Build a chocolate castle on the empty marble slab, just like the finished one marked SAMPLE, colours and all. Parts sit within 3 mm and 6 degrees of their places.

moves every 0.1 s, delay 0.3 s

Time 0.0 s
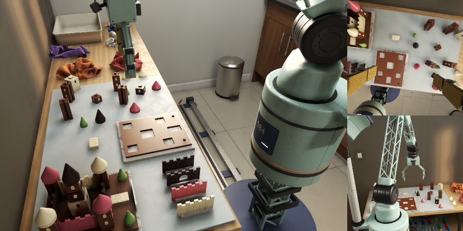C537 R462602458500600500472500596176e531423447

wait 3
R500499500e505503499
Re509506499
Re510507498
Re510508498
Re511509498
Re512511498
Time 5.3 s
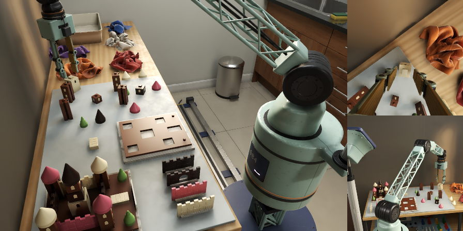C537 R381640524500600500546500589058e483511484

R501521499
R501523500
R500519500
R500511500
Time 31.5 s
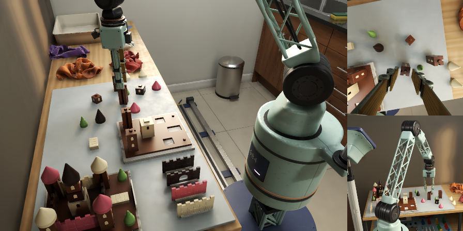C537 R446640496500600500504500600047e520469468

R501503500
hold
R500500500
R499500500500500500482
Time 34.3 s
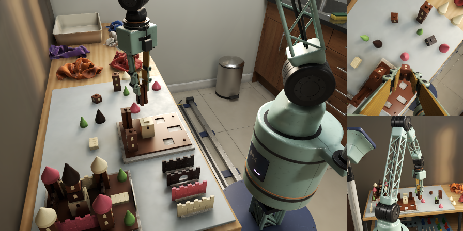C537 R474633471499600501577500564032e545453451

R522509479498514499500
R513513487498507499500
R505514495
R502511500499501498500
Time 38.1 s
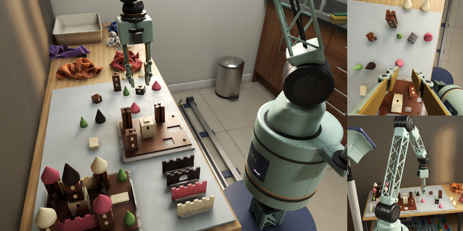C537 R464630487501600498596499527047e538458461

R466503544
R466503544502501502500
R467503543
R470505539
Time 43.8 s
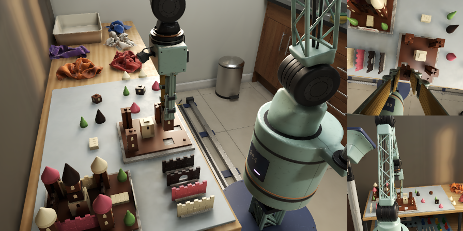C537 R498631425500600502472498596032e558447430

R500505500
R500502500
R500501500
hold
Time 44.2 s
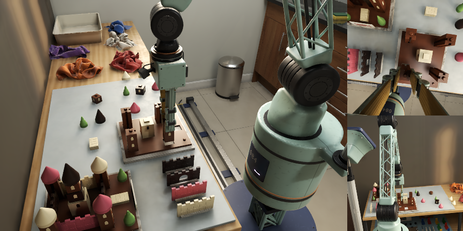C537 R498639425500600500472500596032e551450430

hold
R500500500
R500502500
R500505500
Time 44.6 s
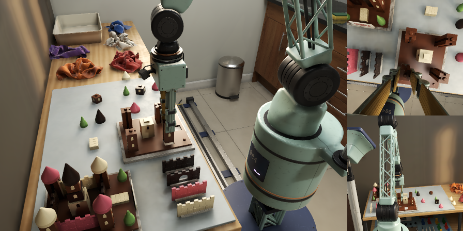C537 R498640425500600500472500596032e551450430

R500506500
R500505500
R500504500
R500505500
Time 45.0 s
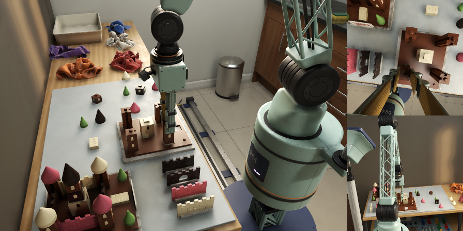C537 R498642425500600500472500596032e548451430

R500504500
hold
hold
R500500500500500500512
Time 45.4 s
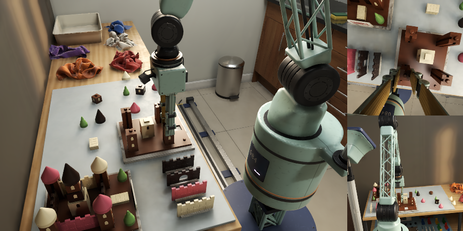C537 R498644425500600500472500596032e546452429

hold
hold
hold
hold
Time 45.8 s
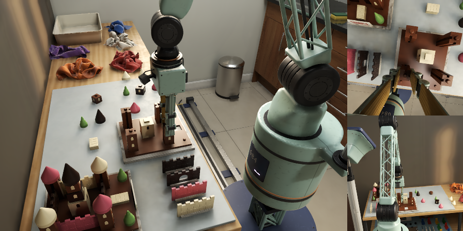C537 R498644425500600500472500596040e546452429

hold
R500492500
R500483500
R501472500
R500468500
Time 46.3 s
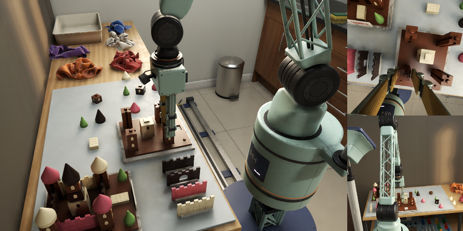C537 R498643425500600500472500596044e548451430

R500473500
R500484500
R499493500
hold
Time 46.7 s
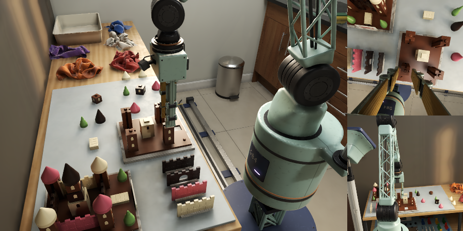C537 R498630425499600500472500596044e562446431

hold
hold
hold
B500506500
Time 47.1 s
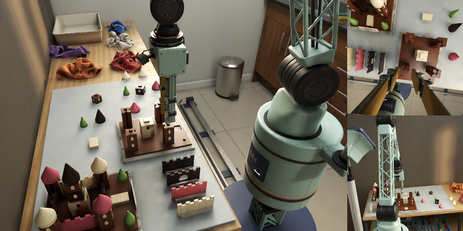C537 R498628425500600500472500596044e563446431

B500516500
B500528500
B500538500
R501500499 B500547501
B500554501
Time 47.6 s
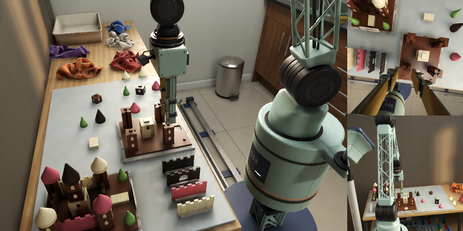C537 R499628421500600500472500596044e565446425

B500558500
B500560500
B500560501
B500558501
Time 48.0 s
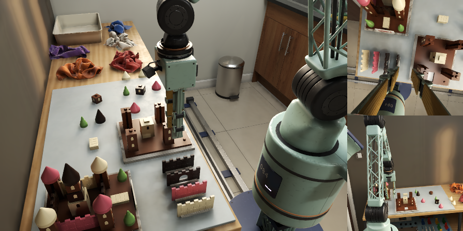C537 R505628400500600500472500596044e571446403

B500554500
B500547500
B500538500
B500529500
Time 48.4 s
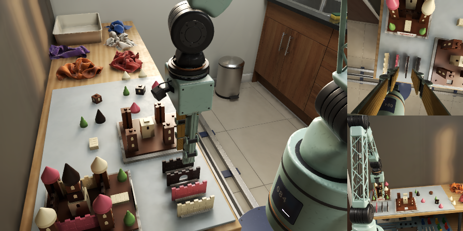C537 R513628375500600500472500596044e579446378

B500518500
B500507500
hold
hold
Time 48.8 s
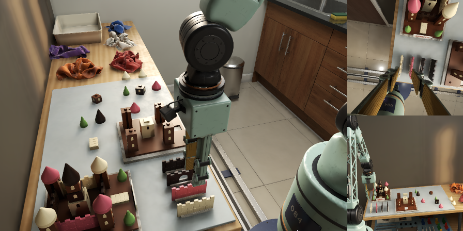C537 R517628360500600501472499596044e582446365

hold
hold
R500498499
R501498498
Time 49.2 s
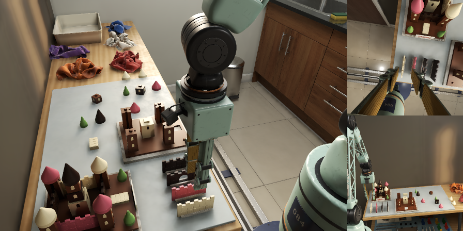C537 R517628359500600500472500596044e582446365

R502512497
R501529496500500500476
R500537495
R502534496
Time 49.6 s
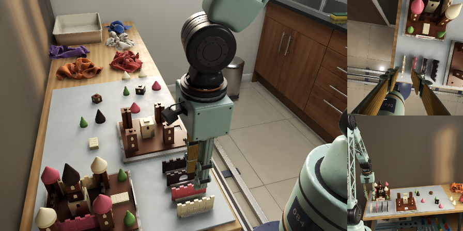C537 R518628359500600500472500596044e581446364

R501525498
R501515500
R501506500
R500502500
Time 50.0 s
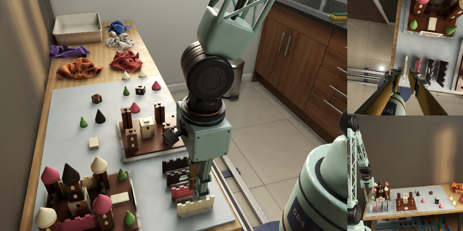C537 R518643357501600500472500596020e565452362

hold
hold
hold
hold
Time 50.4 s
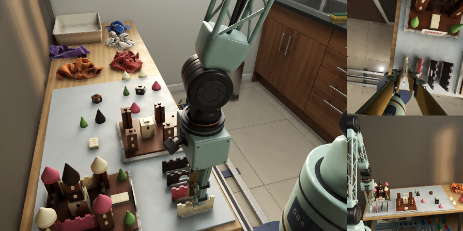C537 R518646357500600500472500596020e563453362

R499505501
R499510501500501500500
R499514501
R501515500
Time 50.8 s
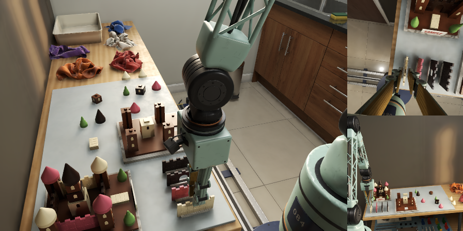C537 R518647357500600500472500596020e562453362

R500513500
R500507500
R500503500
hold
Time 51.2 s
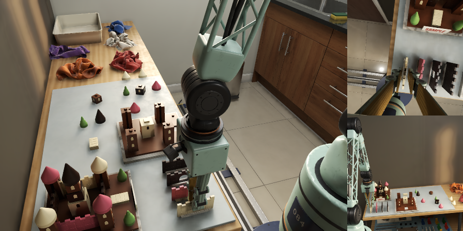C537 R518653357500600500472500596020e555456361

hold
R501499500500500500487
hold
R500500500
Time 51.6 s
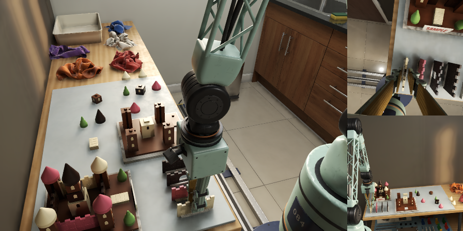C537 R518654357500600500472500596020e554457361

hold
hold
hold
R500501500
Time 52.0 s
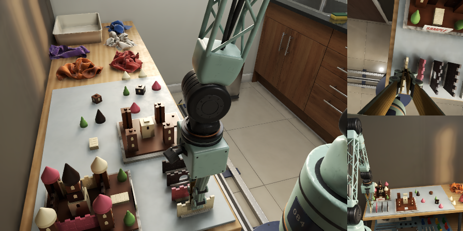C537 R518654357500600500472500596005e554457361

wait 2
R500492500
R499481502
R496470511
R490465521
R484468534
R478475546
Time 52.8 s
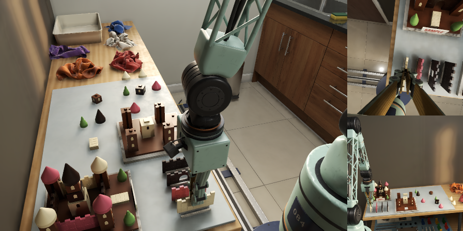C537 R517646359500600500473500596005e563453363

R475482554
R475486555
R475489556
R475489557
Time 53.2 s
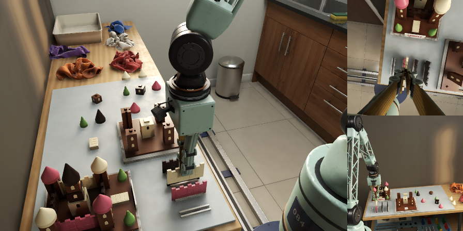C537 R508634377500600498472502596005e571449374

R475488556
R474488556
R474489556
R475489556503499501500
